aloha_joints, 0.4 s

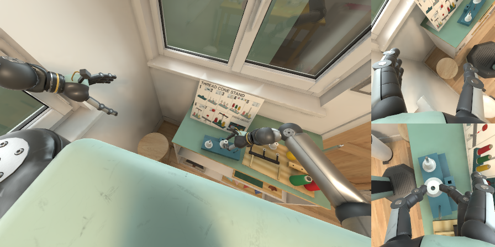R joints 28 43 -44 103 -70 -21 132, 456 -116 154, 9 48 -87, 98 -18 0, 22, tips 0 -20 145, 23 82 144, 0 19 146, -23 78 145. L joints 84 126 -75 138 -53 22 138, 354 422 463, 56 -36 -75, -80 -49 -36, 126, tips 0 76 145, 23 -74 147, 0 -74 147, -23 -74 147. Torso joints 846. Base. Camera 116 23 837, 48 16 -86, 32 -95 0
[1.473, 2.206, -1.304, 2.403, -0.930, 0.381, 2.403, 1.00, 0.000, 0.076, 0.145, 0.023, -0.074, 0.147, 0.000, -0.074, 0.147, -0.023, -0.074, 0.147, 0.486, 0.744, -0.775, 1.806, -1.215, -0.362, 2.298, 0.17, 0.000, -0.020, 0.145, 0.023, 0.082, 0.144, 0.000, 0.019, 0.146, -0.023, 0.078, 0.145, 0.846, 0.000, 0.000, 0.000]

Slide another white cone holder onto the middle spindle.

[1.473, 2.205, -1.304, 2.403, -0.930, 0.381, 2.403, 1.00, 0.000, 0.076, 0.145, 0.023, -0.074, 0.147, 0.000, -0.074, 0.147, -0.023, -0.074, 0.147, 0.451, 0.721, -0.796, 1.728, -1.143, -0.371, 2.201, 0.06, 0.000, -0.011, 0.142, 0.023, 0.081, 0.144, 0.000, 0.005, 0.142, -0.023, 0.078, 0.145, 0.846, 0.000, 0.000, 0.000]
